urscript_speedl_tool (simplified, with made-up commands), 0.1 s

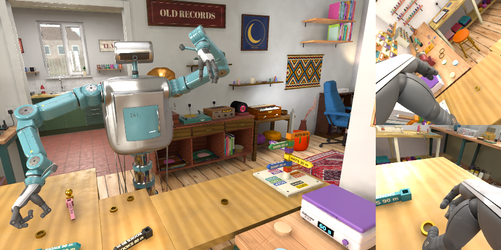R -546 513 651, 48 84 -27, -50 0 -87, 25, tips 16 19 107, 16 75 107, 7 43 74. L 81 64 993, 0 100 0, -41 0 91, 96, tips 15 12 123, 21 -106 124, 4 -106 125. Base. Camera 559, -1 26 97, 100 3 0

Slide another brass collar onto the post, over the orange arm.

right: speedl(in_tool([-0.024, -0.002, 0.118, 0.00, 0.00, 0.00]), a=5)
right: rq_move(188)
right: set_thumb([0.000, 0.000, 0.000])
right: set_index([0.000, 0.010, 0.001])
right: set_middle([0.000, 0.000, 0.000])
left: speedl(in_tool([0.000, 0.000, 0.000, 0.00, 0.00, 0.00]), a=5)
left: rq_move(0)
left: set_thumb([0.000, 0.000, 0.000])
left: set_index([0.000, 0.000, 0.000])
left: set_middle([0.000, 0.000, 0.000])
set_base([0.000, 0.000, 0.00])
